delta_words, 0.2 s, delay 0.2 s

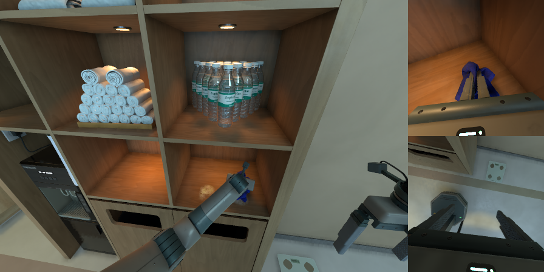R 413 435 198, 0 100 0, 99 0 -10, 128. L 218 633 643, 31 61 73, 92 1 -40, 8. Base. Head 6 29. Camera 1508, 0 48 88, 100 0 0

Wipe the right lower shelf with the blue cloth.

R right 0 L left 1 down 7 near 48 tipnear 1 cw 1 close 4 B500500500
